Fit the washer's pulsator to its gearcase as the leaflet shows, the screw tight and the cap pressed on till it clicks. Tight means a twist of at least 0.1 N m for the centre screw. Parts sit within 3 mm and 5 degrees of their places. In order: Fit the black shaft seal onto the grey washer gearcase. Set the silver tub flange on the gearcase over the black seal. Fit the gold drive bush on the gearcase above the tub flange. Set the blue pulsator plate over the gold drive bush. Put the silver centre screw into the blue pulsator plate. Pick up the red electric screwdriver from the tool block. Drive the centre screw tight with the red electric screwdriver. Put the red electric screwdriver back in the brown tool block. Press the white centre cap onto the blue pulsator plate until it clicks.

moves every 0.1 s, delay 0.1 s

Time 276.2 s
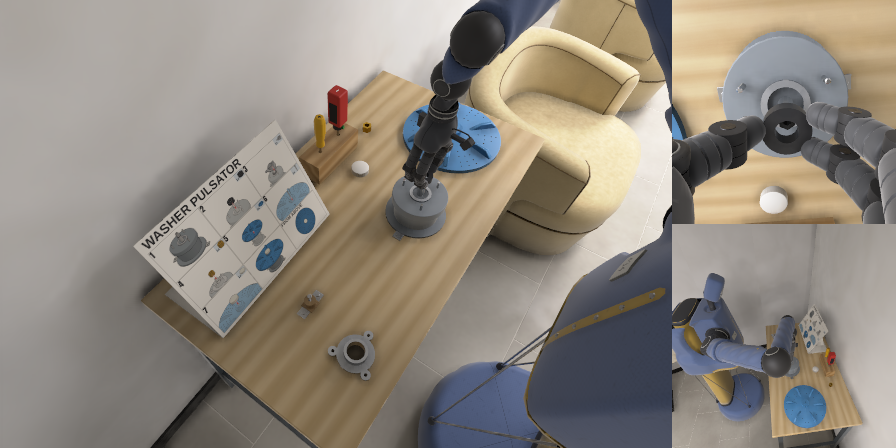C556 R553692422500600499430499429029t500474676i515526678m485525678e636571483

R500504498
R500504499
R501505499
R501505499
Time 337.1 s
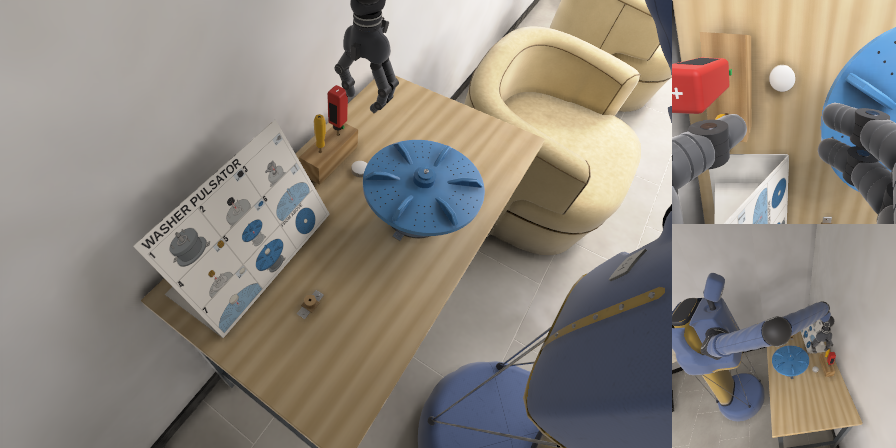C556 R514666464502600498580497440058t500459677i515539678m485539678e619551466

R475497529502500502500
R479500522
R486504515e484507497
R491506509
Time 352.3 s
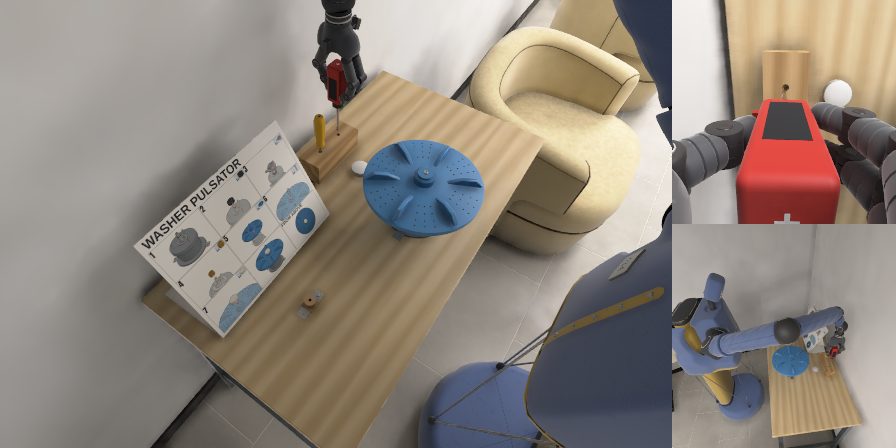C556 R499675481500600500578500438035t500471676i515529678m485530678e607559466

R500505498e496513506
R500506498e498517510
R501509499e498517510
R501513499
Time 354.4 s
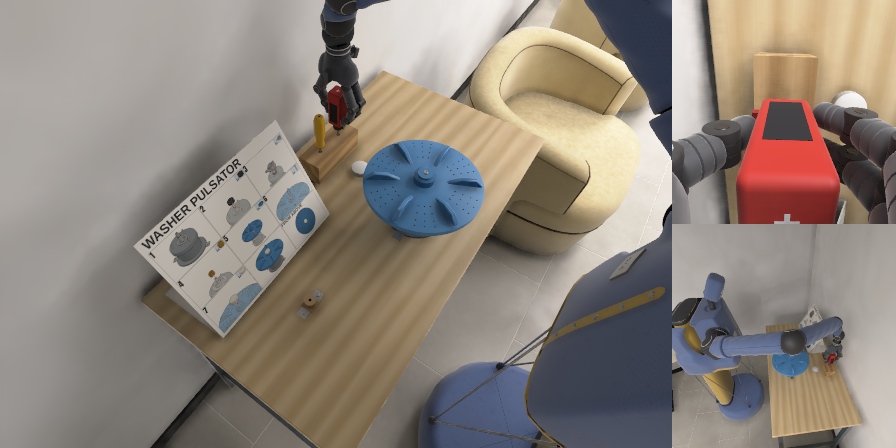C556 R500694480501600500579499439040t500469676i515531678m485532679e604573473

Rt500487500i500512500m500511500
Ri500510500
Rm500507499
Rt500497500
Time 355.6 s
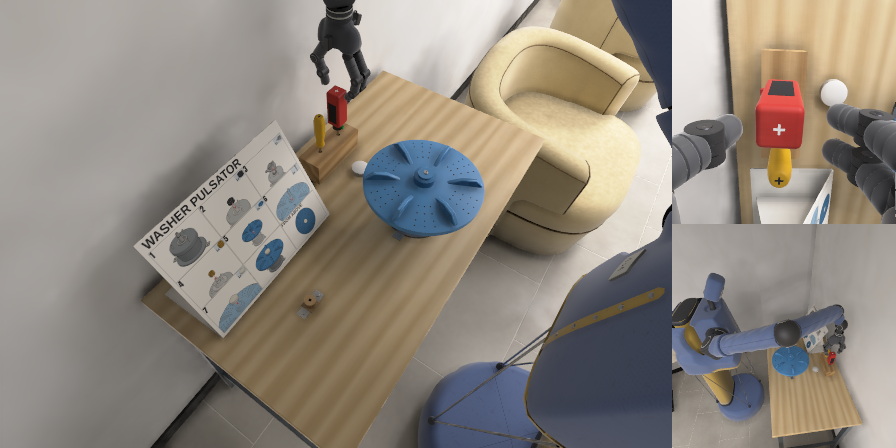C556 R500669480500600500580500439064t500456676i515542678m485543678e608561468

R509483488500484499500
R511496486500481499500
R511499486500481500500e508493499
R512502485500481500500e508493499
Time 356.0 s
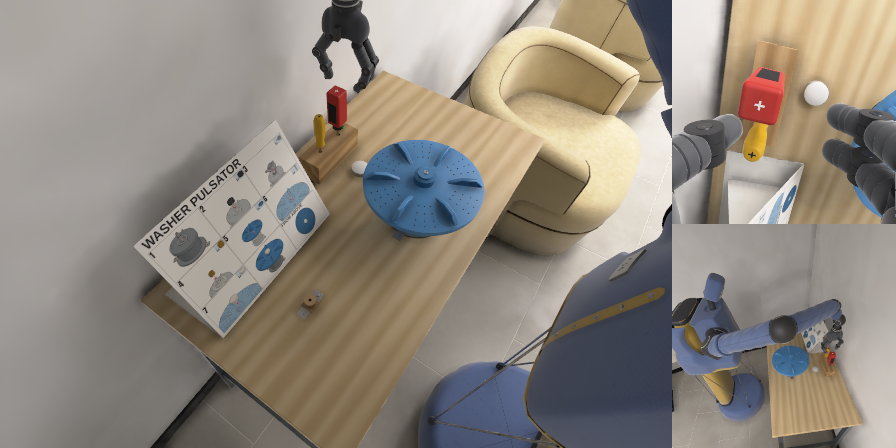C556 R504663475501600500591499459064t500456676i515542678m485543678e612555466

R512503485500481500500
R511506485500481500500
R510506486500482500500
R509508487500481500500
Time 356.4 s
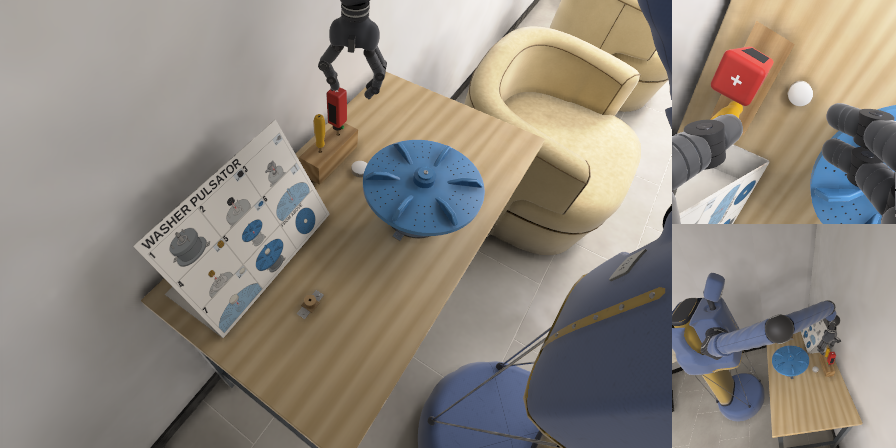C556 R509666470501600501599500486064t500456676i515542678m485543678e616552465

R509510488500481500500e505508508
R508512490500481500500e504516513
R507513491499481500500
R506515492500481500500
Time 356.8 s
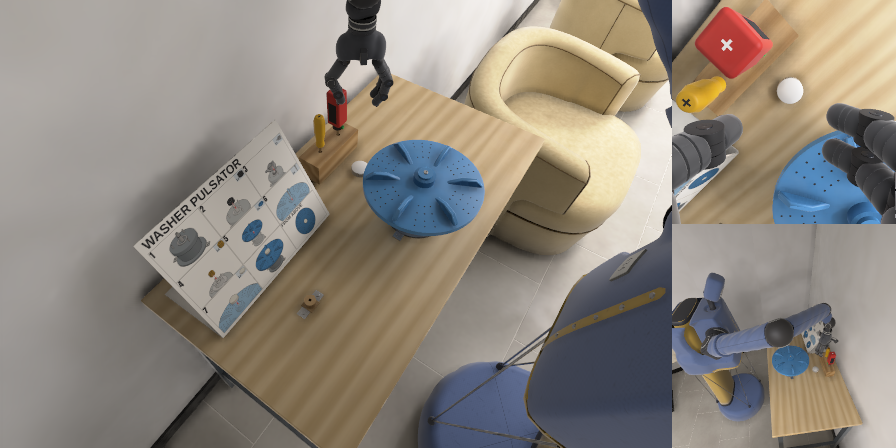C556 R512670465500600501599500514064t500456676i515542678m485543678e619554468

R505515492500481500500
R505515492500481500500e500517511
R504515494500481500500e501521513
R504516496500481500500
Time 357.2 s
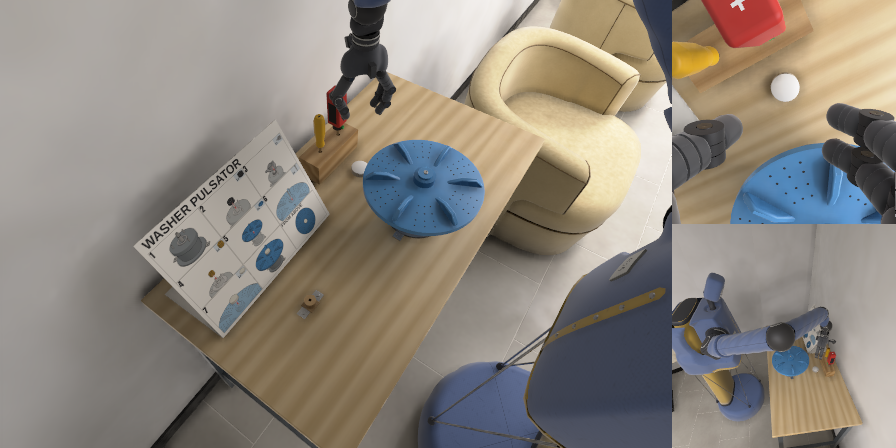C556 R514677462500600501591500542064t500456676i515542678m485543678e619557471

R503516496500481500500
R502516495500481500500
R502516495500481500500e498514508
R501517497500482501500e499522513
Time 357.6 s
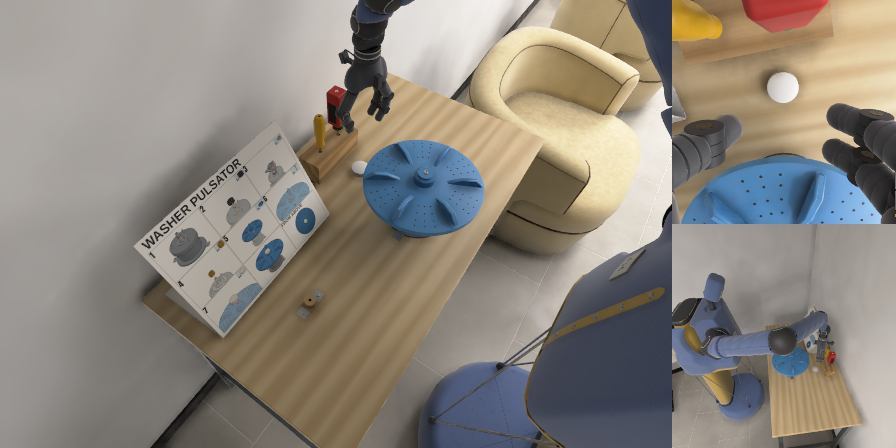C556 R515685461501600500575499566064t500456676i515542678m485543678e619561473

R502518498500481501500e499518510
R501517498500481500500e496512505
R501515497500481500500e495510503
R501516497500481500500e498519509
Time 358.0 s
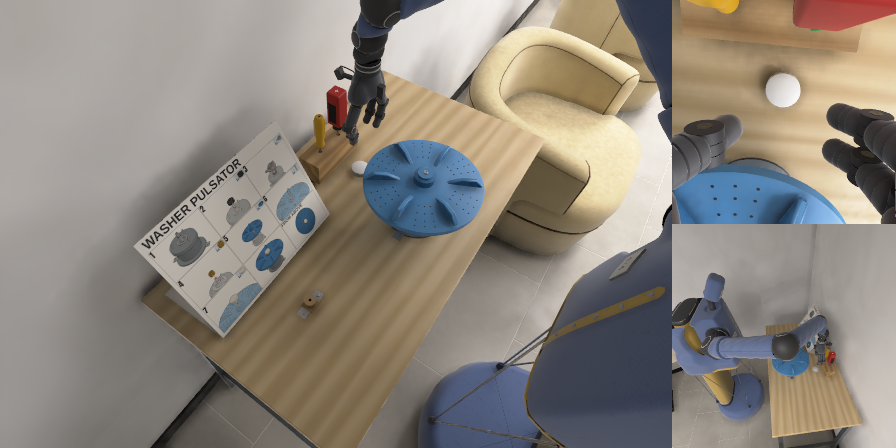C556 R516693461500600500554500584064t500456676i515542678m485543678e618567476

R501517498500482501500e499523511
R501520500500484501500e496519508
R500523499500486500500
R500527498501492500500
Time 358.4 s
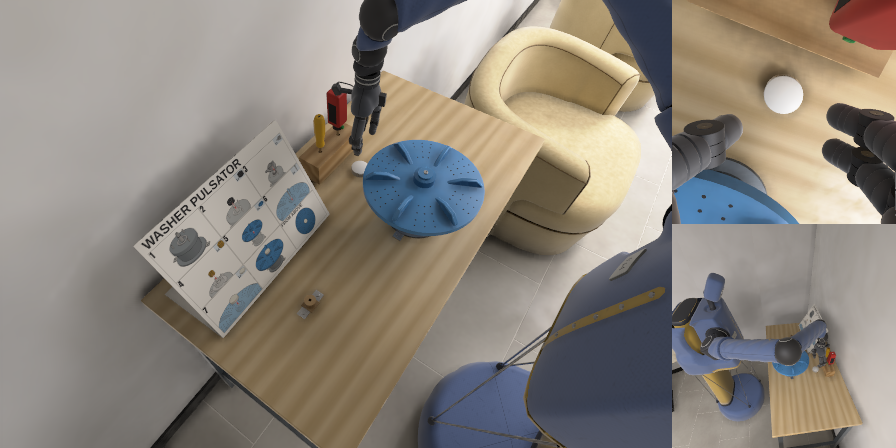C556 R516702461500600500530500595064t500456676i515542678m485543678e617574479

R500529498
R500525499
R500517499
R501509498
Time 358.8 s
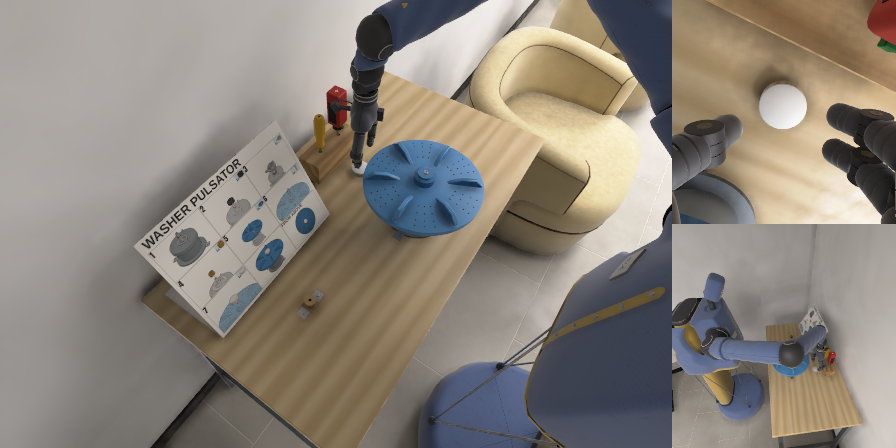C556 R516713461500600500526500597064t500456676i515542678m485543678e613580480

hold
hold
hold
R498508498500502500500
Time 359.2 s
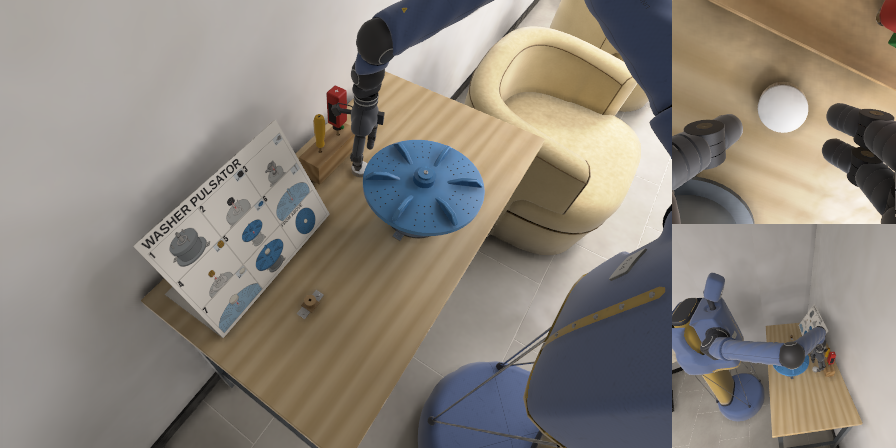C556 R516715461500600500526500596064t500456676i515542678m485543678e613582481

R497517496500505500500e495522506
R498521497500505500500e496531509
R500519499500504500500e498526508
R501515499
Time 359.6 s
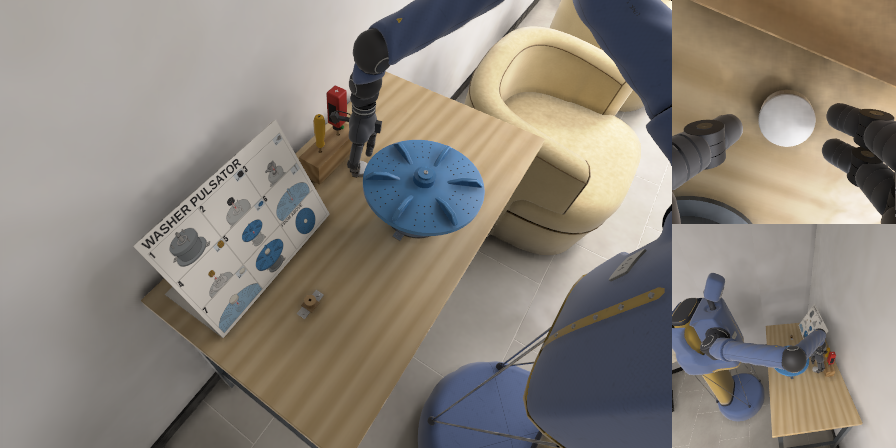C556 R515722460500600500532500595064t500456676i515542678m485543678e612589483

R500511498
R500505498
hold
hold
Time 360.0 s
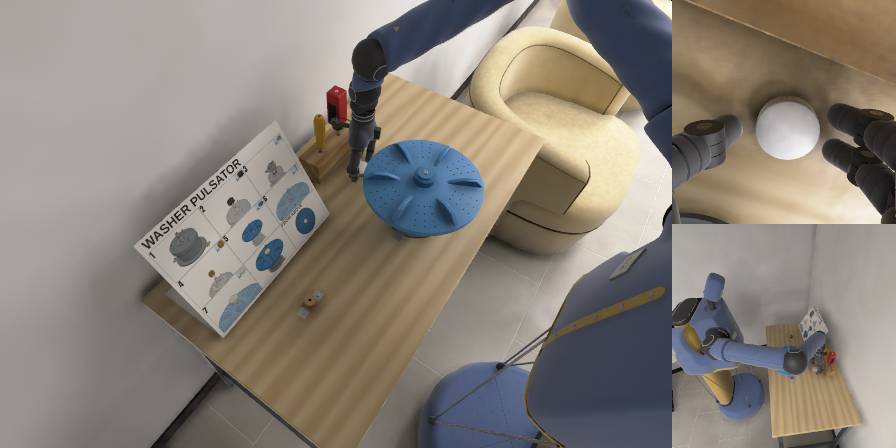C556 R515726460500600500533500594064t500456676i515542678m485543678e611593484

hold
R500500499t500505500i500495500m500495500
R500501499
Ri500495500
R500497499t500504500i500495500m500496500
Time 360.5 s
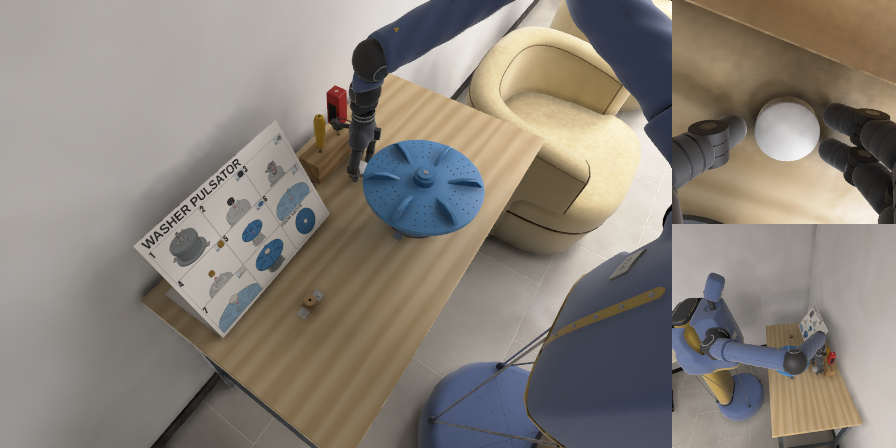C556 R515727460500600500533500594056t500460676i515539678m485539678e611593484

R500484498t500504500i500495500m500496500
R501470498t500504500i500495500m500496500
R500456498t500504500i500495500m500496500
R500448499t500504500i500495500m500496500
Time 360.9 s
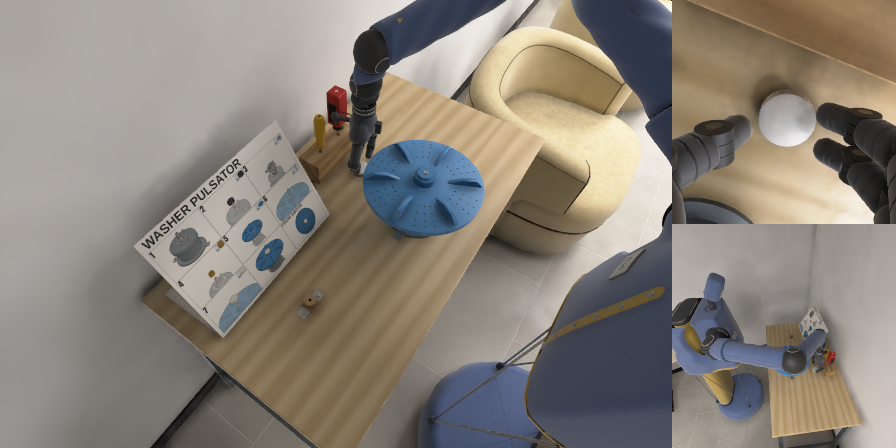C556 R515719460500600500533500594048t500464676i515533678m485535678e612590484

R500445499t500504500i500495500m500496500e509472493
R501445498t500504500i500495500m500496500e508471491
R503446494t500504500i500495500m500496500e510473492
R508447489t500504500i500495500m500496500e513475493
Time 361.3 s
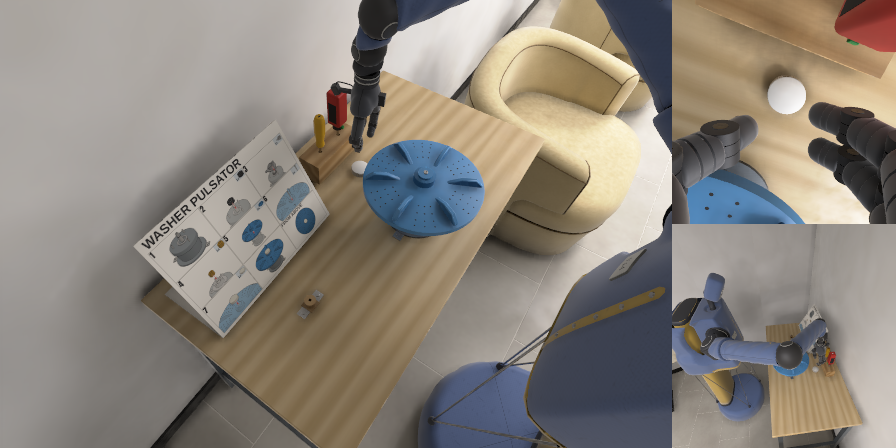C556 R516696460499600500533500594038t500469676i515528678m485530678e617578481

R517452481t500504500i500495500m500496500e517477494
R525461473t500504500i500495500m500496500e520478495
R530474466t500504500i500495500m500496500e521472491
R535484461t500504500i500495500m500496500e521476493
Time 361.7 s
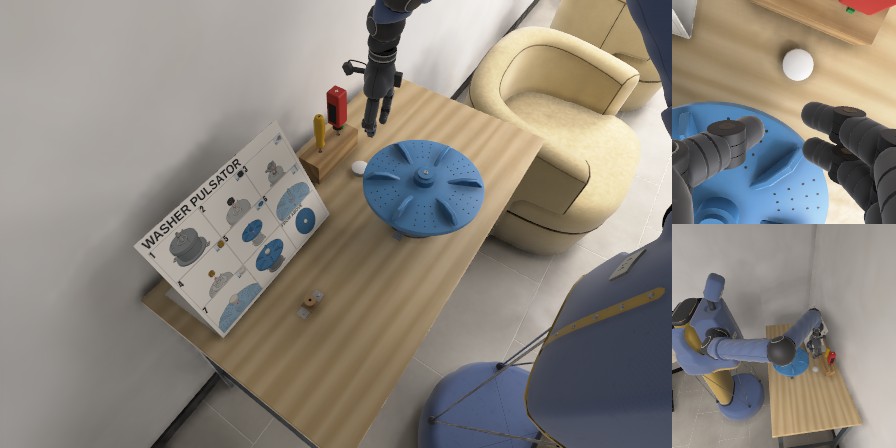C556 R524678451499600501533500594028t500474676i515522678m485526678e626567478

R537494459t500504500i500495500m500496500e520489499
R537500460t500504500i500495500m500496500e518499504
R535504462t500504500i500495500m500496500e515502504
R533506464t500504500i500495500m500496500e512503504
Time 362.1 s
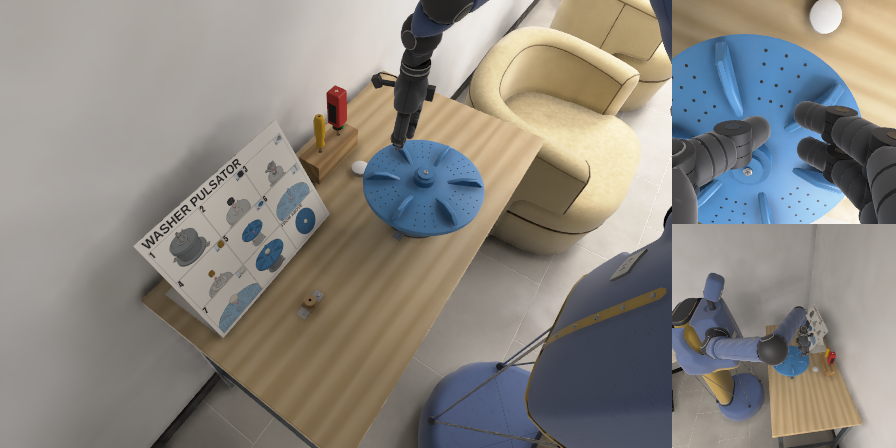C556 R539676435499600501533499594018t500478676i515516678m485521678e634560477

R528508468t500504500i500495500m500496500e508504504
R522509474t500504500i500495500m500496500e505505504
R515511483t500504500i500495500m500496500
R509511490t500504500i500495500m500496500
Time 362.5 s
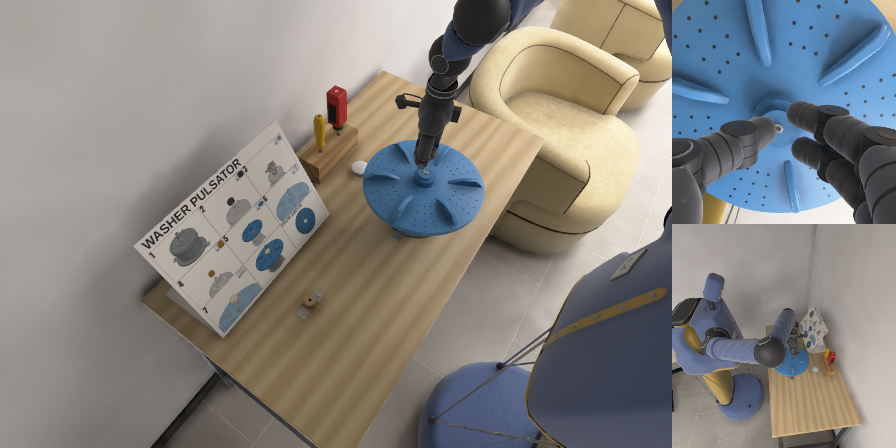C556 R550680423499600501533499594008t500483676i515511678m485517678e638560477

R504507495t500504501m500496501
R501502497t500504501m500496501
Rt500504500m500495500
Rt500505500m500494500
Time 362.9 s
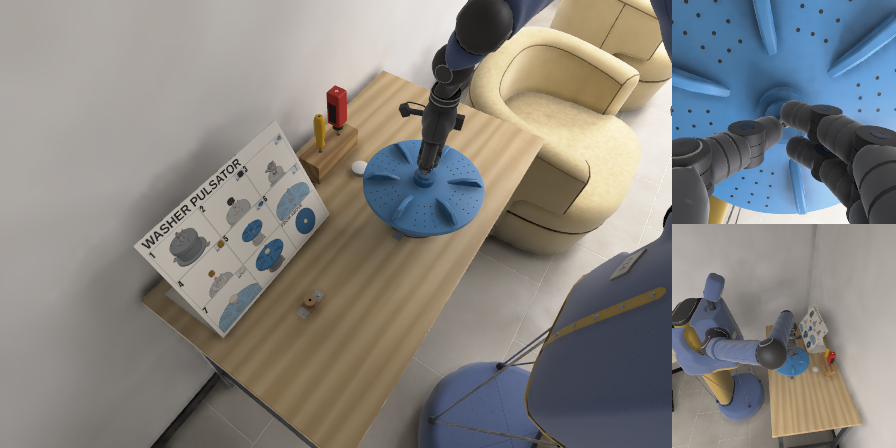C556 R552683422500600500533500594000t500488677i515507678m485512679e638562478

Rt500503499i500498499m500497499
Rt500508496i500494497m500494497
Rt500513493i500490495m500490495
Rt500518491i500486494m500487494
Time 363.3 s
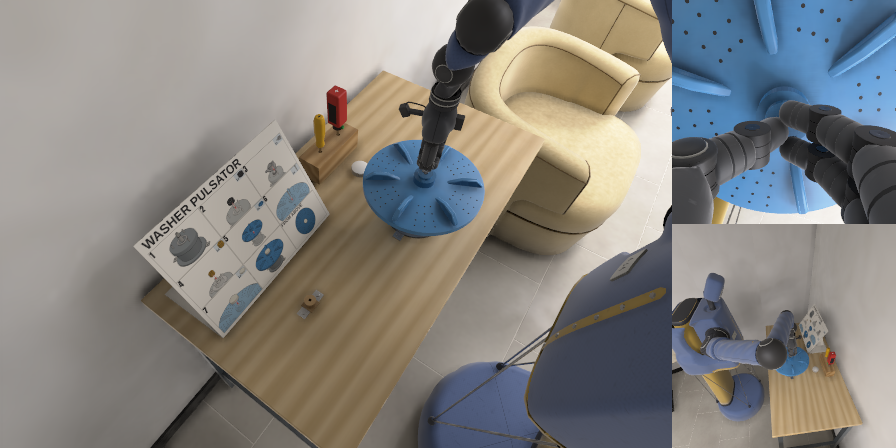C556 R552683422500600500533500594000t500493675i515505677m485507677e638562478

R498492501t500512494i500491496m500493497
R493482506t500491500i500510500m500511501
R485477515t500470502i500527501m500524502
R475482526t500463502i500535501m500531502e497495496
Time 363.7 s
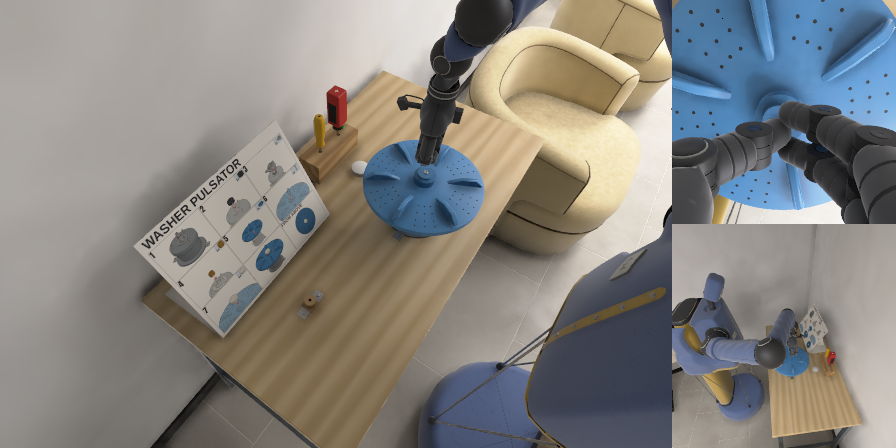C556 R550678424500600500533500594000t500492674i515507676m485508676e639560478

R467490533t500469502i500531502m500529502
R463495537i500518500m500519500
R463501537
R464506537e478507499
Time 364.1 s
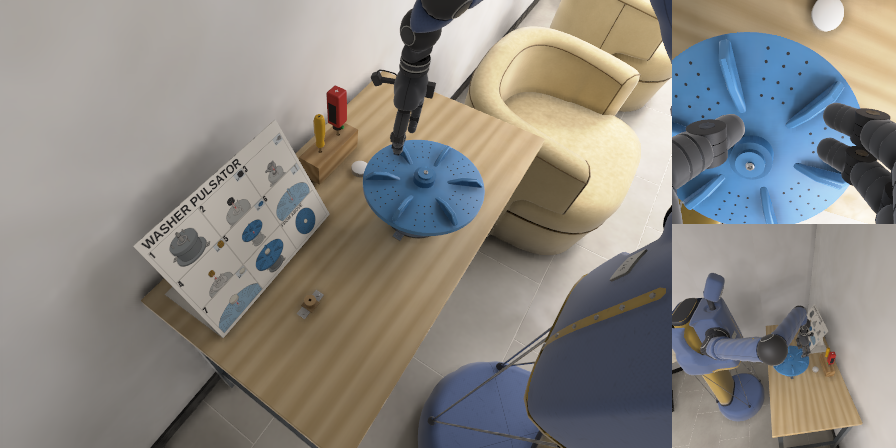C556 R535675439500600499533501594061t500457677i515541678m485540678e635560476

R466514535e476509499
R468523532
R473533527
R479542521
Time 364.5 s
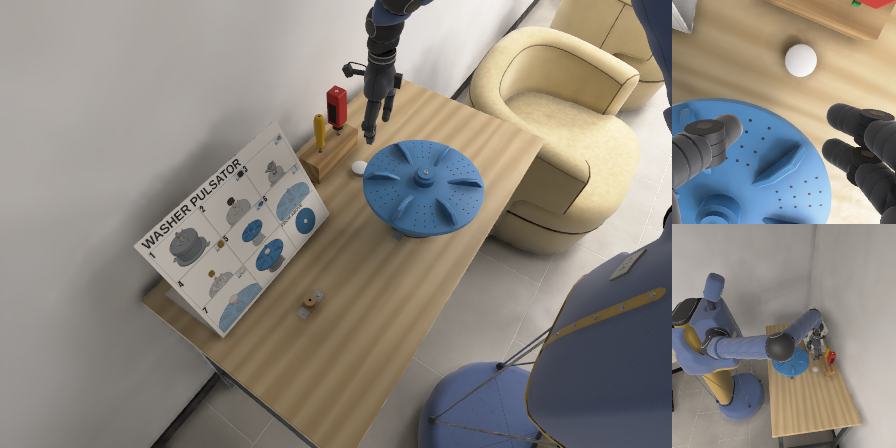C556 R521682454501600499533501594064t500456677i515542678m485543678e625563476

R486546514
R492546508e484527507
R496542503e487523506
R499536499
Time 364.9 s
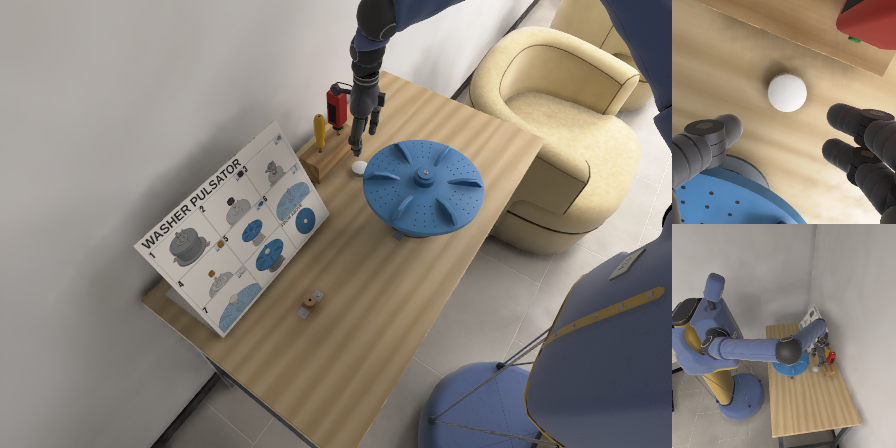C556 R516702460501600499533500594064t500456677i515542678m485543678e616574479

R500529498
R500522499
R500514499
hold
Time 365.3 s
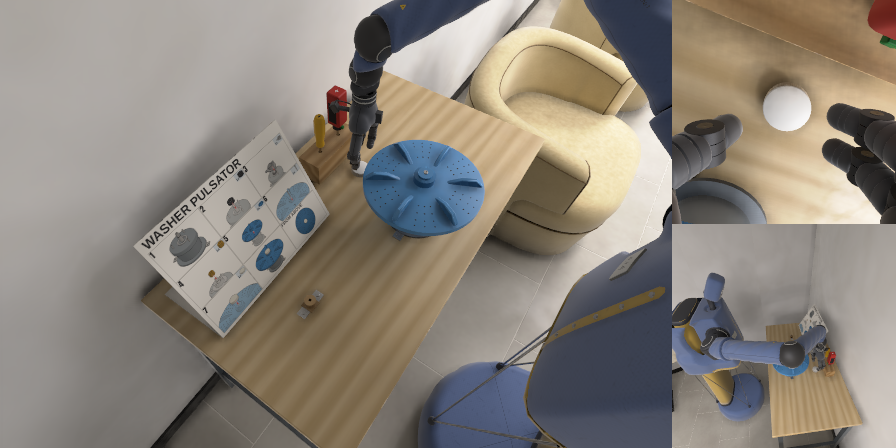C556 R515714460500600500533500594064t500456677i515542678m485543678e613581481

R501500498
hold
hold
R500509499
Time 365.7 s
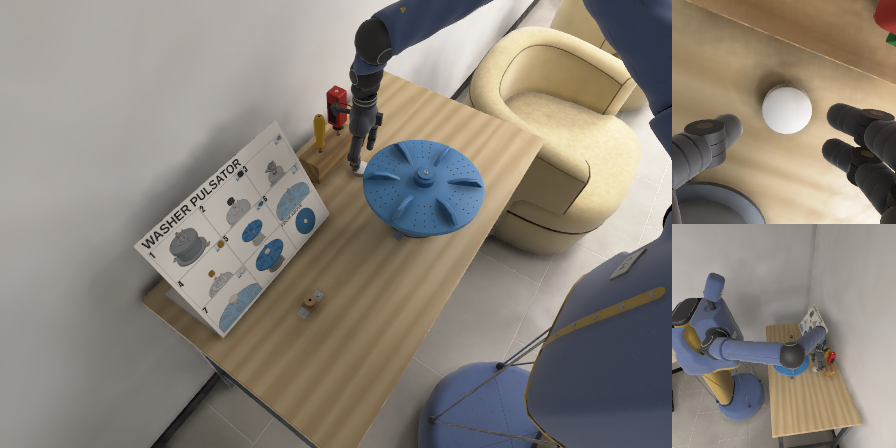C556 R515714460500600500533500594064t500456677i515542678m485543678e613582481

R500519499
R501523499e495523506
R500519499e499529509
R501516499e499525507
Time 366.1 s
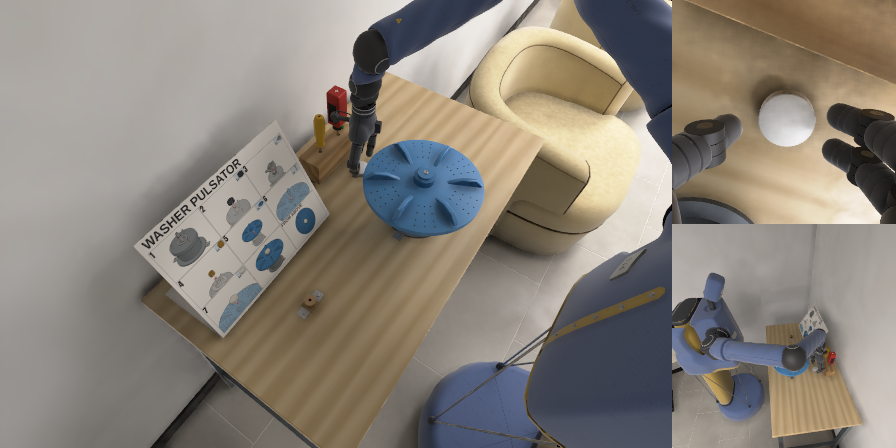C556 R515722460500600500533500594064t500456677i515542678m485543678e611587482

R501512499
R500506498
hold
hold
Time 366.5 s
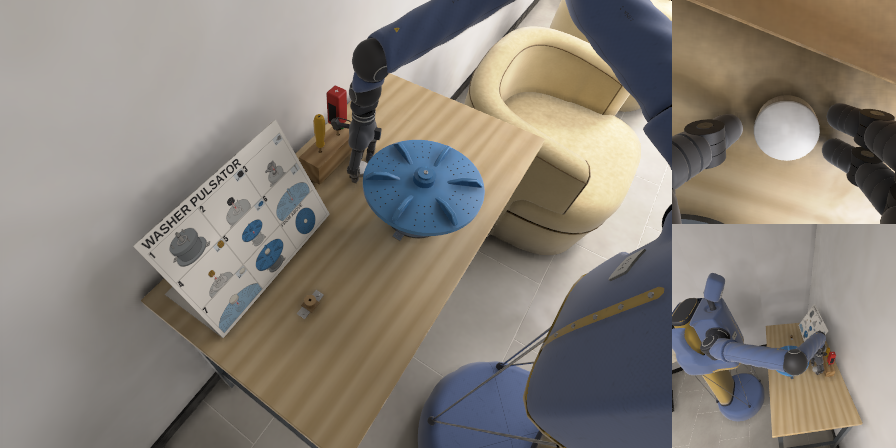C556 R515727460500600500533500595064t500456677i515542678m485543678e611594484

hold
Rt500505500i500495500m500495500
hold
Rt500505500m500495500
Rt500505500i500495500m500495500
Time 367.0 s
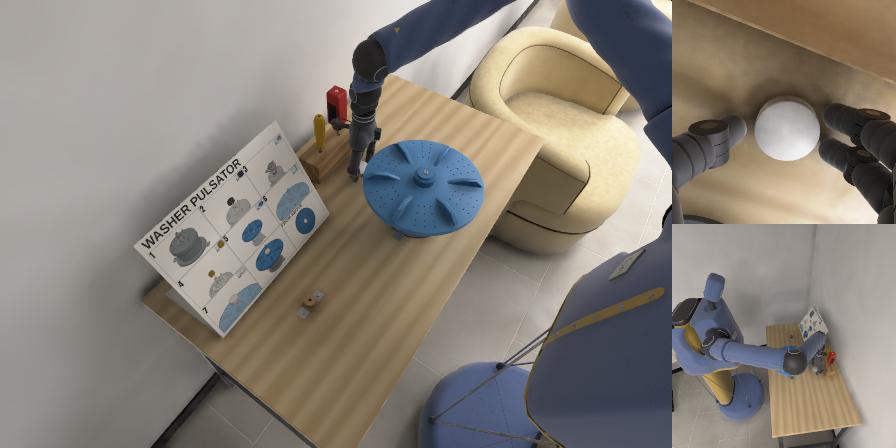C556 R515727460500600500533500594057t500460677i515539678m485539678e611594484

Rt500506500i500495500m500495500
Rt500506500i500495500m500495500
Rt500506500i500495500m500495500
Rt500502500i500495500m500495500
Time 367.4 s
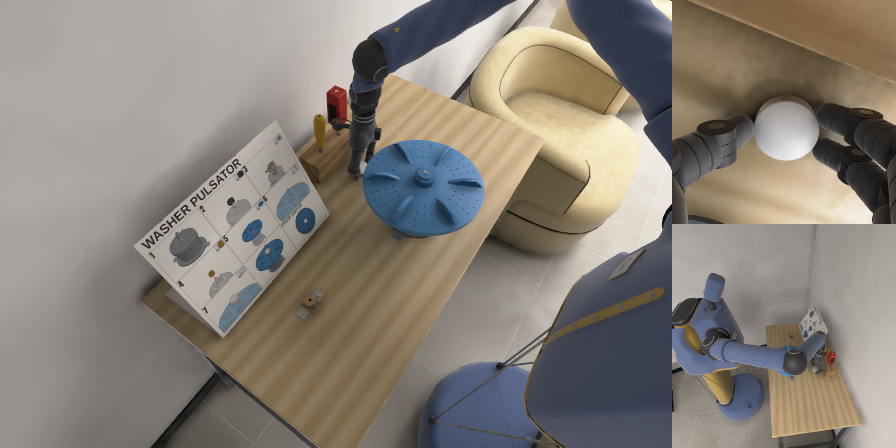C556 R515727460500600500533500594046t500465677i515534678m485534678e611594484

Rt500504499i500498500m500498500
Rt500512496i500493498m500492498
Rt500520494i500488497m500487497
Rt500521493i500486496m500485496
R501491499i500485496m500484496
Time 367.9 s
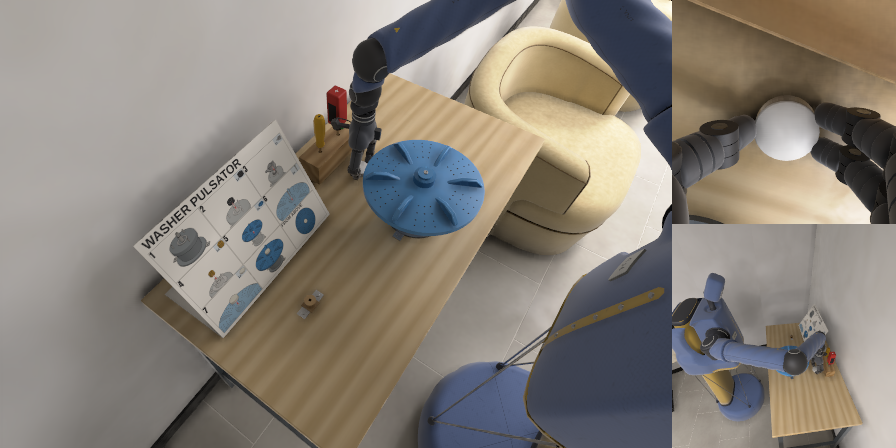C556 R515727460500600500533500594042t500468676i515532678m485533678e611594484

R501477499t500520494i500484496
R500462498m500483495
R499451498
R500447498
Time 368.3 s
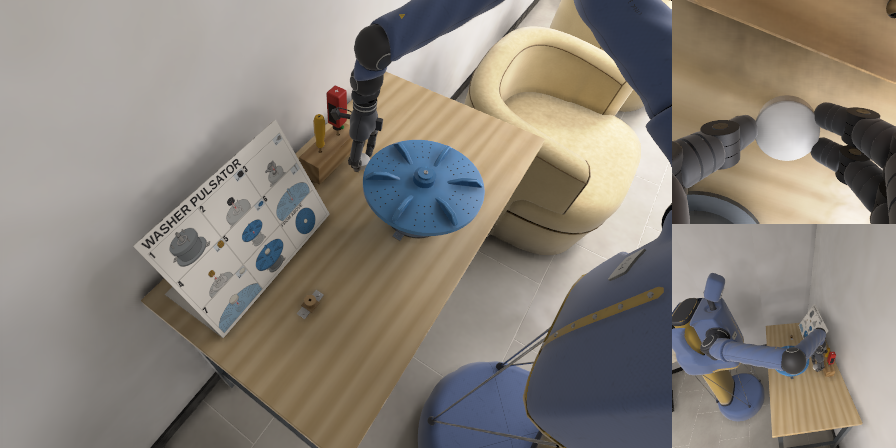C556 R516716460499600500533500594042t500468676i515532678m485533678e613589484

R500445498e508471492
R502444496
R505444492
R512450486
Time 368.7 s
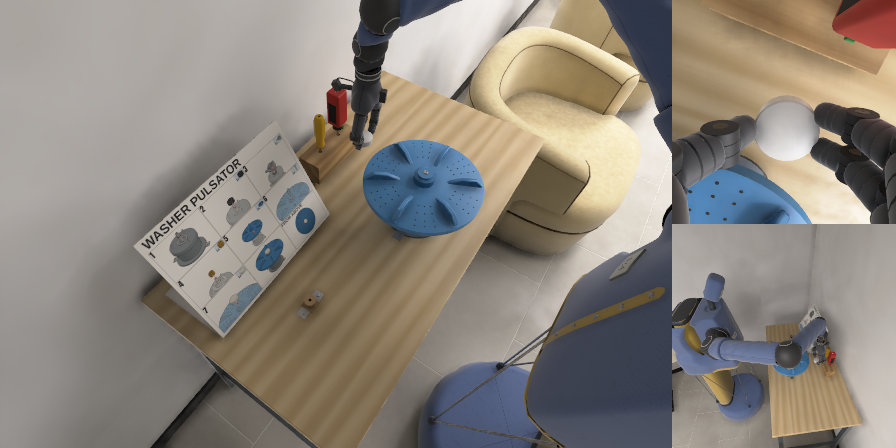C556 R516693459499600500533500594042t500468676i515532678m485533678e618577481

R521457478
R528467469e520473492
R533479463e521470490
R536490459e520481495
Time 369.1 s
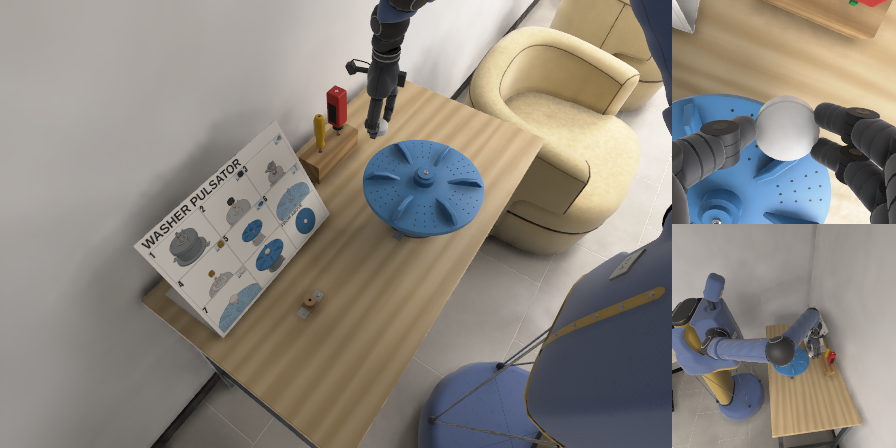C556 R526677449499600501533500594042t500468676i515532678m485532678e627566478

R538498459e519495501
R537503461e517501504
R534505463e514502504
R531506466
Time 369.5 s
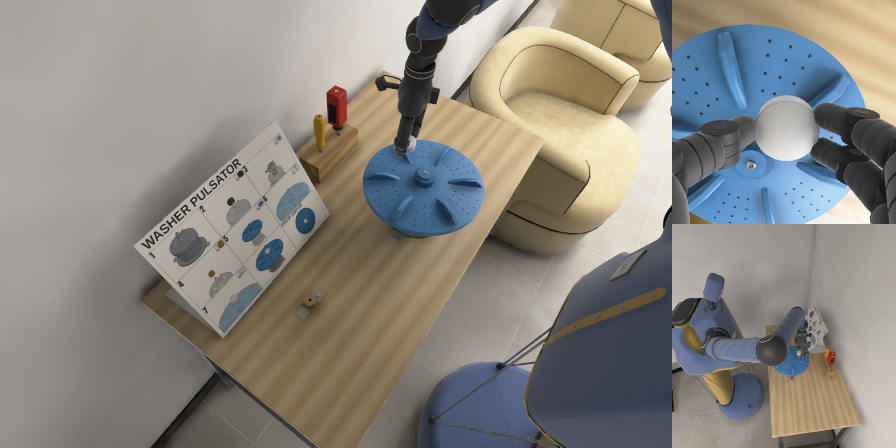C556 R541677433499600501533499594042t500468676i515532678m485532678e636560477

R526508471
R519510478
R511513486
R506510492
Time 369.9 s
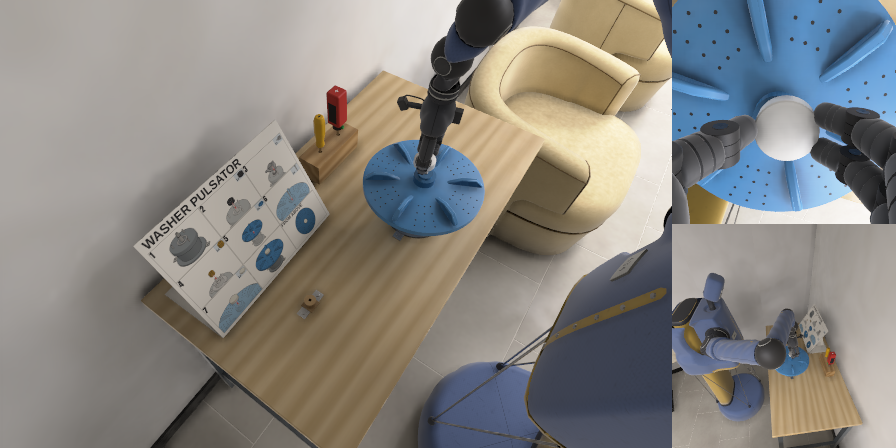C556 R551681423499600501533499594042t500468676i515532678m485532678e638561478

R503504496
hold
hold
hold
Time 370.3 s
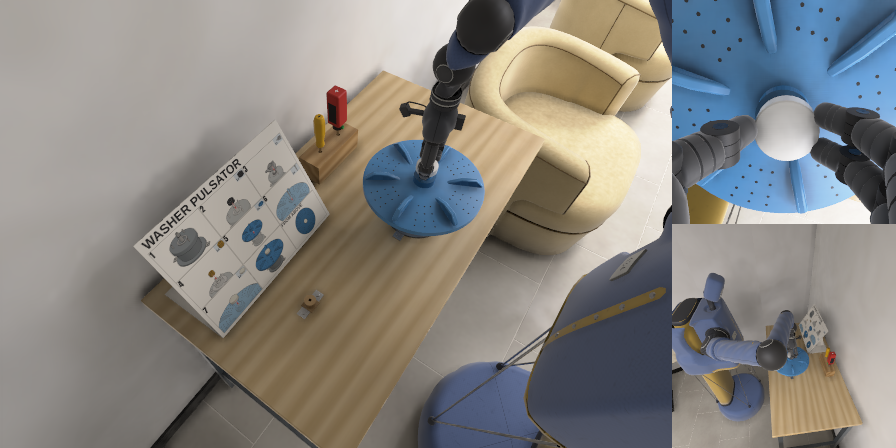C556 R552683422500600500533500594042t500468676i515532678m485532678e638562479

hold
R500500498
R500502496
R500503496
R500502497
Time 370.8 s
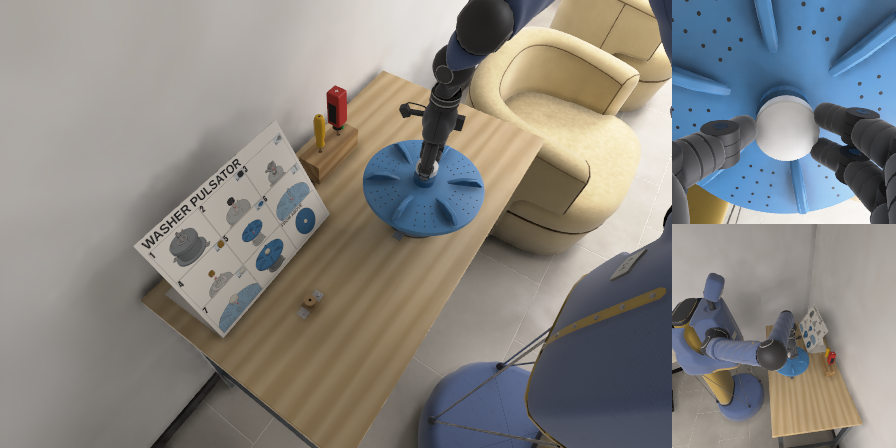C556 R552683421500600500533500594042t500468676i515532678m485532678e637563479

R501502498
R501502499
R500502499
R500502498
